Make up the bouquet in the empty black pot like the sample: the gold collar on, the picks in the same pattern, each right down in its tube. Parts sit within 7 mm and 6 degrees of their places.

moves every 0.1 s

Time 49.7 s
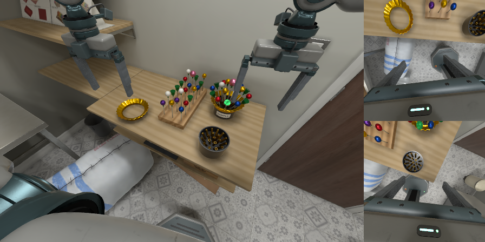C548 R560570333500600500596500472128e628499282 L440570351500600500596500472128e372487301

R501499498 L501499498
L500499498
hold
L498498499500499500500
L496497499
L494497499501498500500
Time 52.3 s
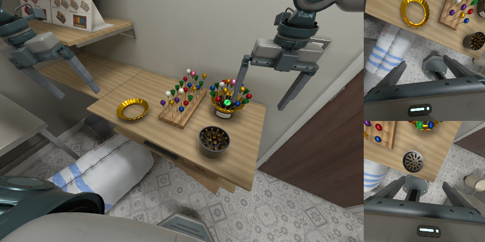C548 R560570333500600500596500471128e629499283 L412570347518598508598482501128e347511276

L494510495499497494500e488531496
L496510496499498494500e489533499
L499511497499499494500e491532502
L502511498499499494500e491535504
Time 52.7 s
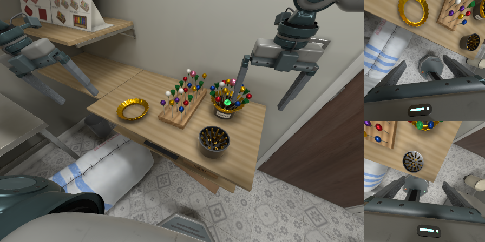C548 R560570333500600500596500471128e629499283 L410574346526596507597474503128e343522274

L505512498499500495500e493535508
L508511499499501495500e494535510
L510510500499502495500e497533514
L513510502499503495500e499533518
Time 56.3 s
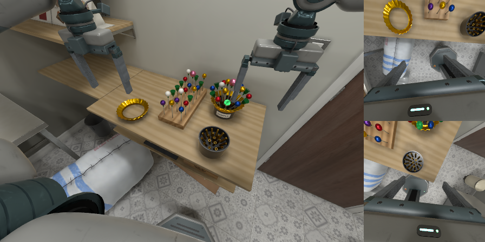C548 R560570333500600500596500471128e628498282 L440567351502600499596498472128e364526320

L500495498501500502500e504492501
hold
hold
hold
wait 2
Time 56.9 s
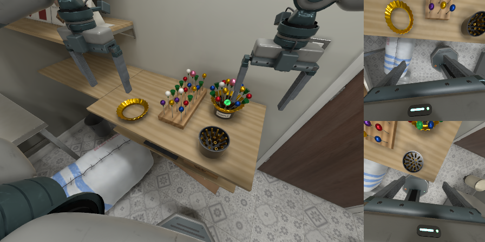C548 R560570333500600500596500471128e628498282 L440566351500600500596499472128e365524320

L501498498
L502497497
hold
hold
hold
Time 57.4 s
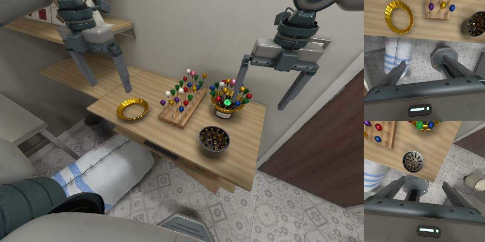C548 R560570333500600500596500471128e628498282 L440566351501600500596499472128e365524320

R519505492 L490513508500498498483
R538510486 L480527518500497495465
R556516480 L471541527500494492500
R562517478 L469546531501493489481
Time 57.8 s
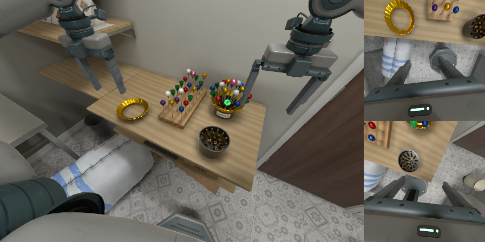C548 R570572330500600500596500471128e636502276 L435573356505600499597495475093e360530316

R565518477 L469549533501491487500
R565518478e539525455 L468550534501491486481
R560517479 L469550534501490485500
R553514481 L469549534501489484481
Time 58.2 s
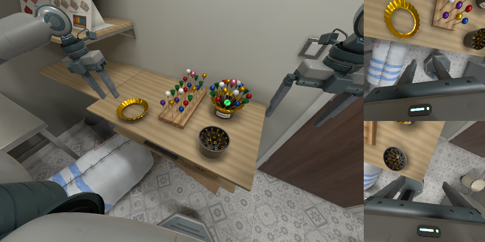C548 R591579323499600500596501472128e649511261 L424590367521598500597480484055e352541307

R535509487 L470549534501488483500
R518505493 L469549535501488482483
L470549536501488482500
R501500499 L469549537501488482500
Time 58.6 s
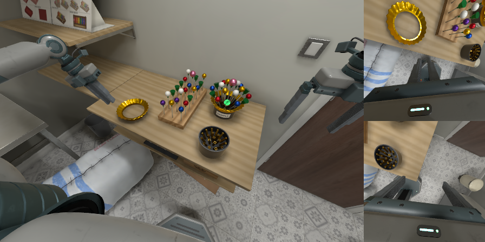C547 R599581320500600500596500472128e654515255 L414606379540592504592460497019e348548301

L470549536501487483500
L470548536502488483500
L471548536502488484500
L471548537502489485500e512510524
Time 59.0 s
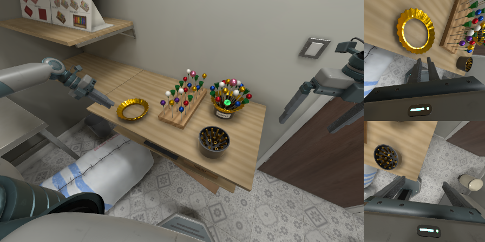C548 R599581320500600500596500471128e654515255 L404623391557582511581443509019e349552302

L471549537501489486500
L471549537501490487500
L473548535501492489500
L478544531501493491500
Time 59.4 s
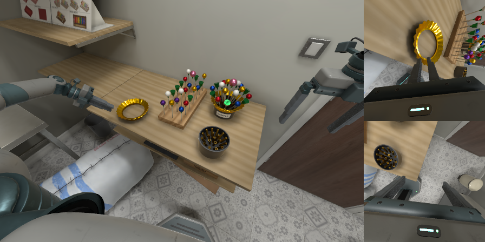C548 R599581320500600500596500471128e654515254 L394640403567572517570431517019e356558313

L487530522
R501499498 L495515511
hold
hold
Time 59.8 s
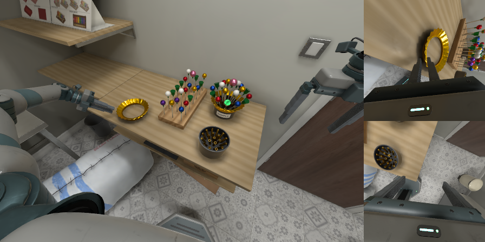C548 R600581320500600500596500471128e654515254 L391648409570569520566427519019e362565320

hold
hold
L501499500
hold
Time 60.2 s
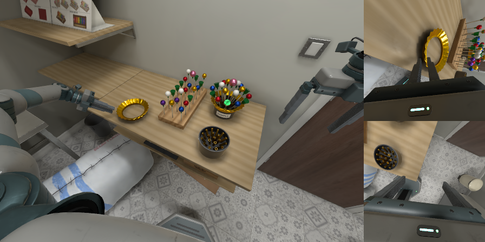C548 R599581320500600500596500471128e654515254 L391648409570569520566427519019e362565320

R501499498
hold
hold
L507504501500500500497
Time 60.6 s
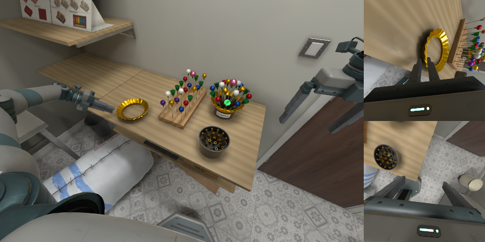C548 R600581320500600500596500471128e654515254 L391648409570569520566427519019e362565320

L513510503500500500496
L519515504e509513508
L518515504501500500503e507516504
L513511502
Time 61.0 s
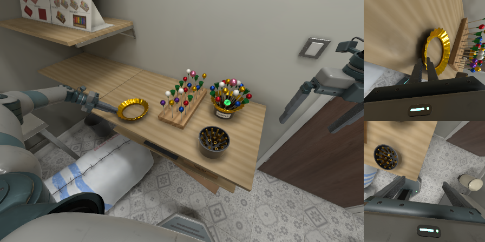C548 R600581320500600500596500471128e654515254 L395652411570569520566427519015e364568321

R501499498
L502500499500500500500
L501498499500500500497
hold
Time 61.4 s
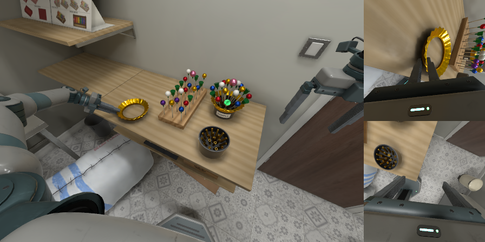C548 R600581320500600500596500471128e654515254 L397654411570568520566427519018e364570322

L501499499500500500497
L501499499500500500497
hold
hold
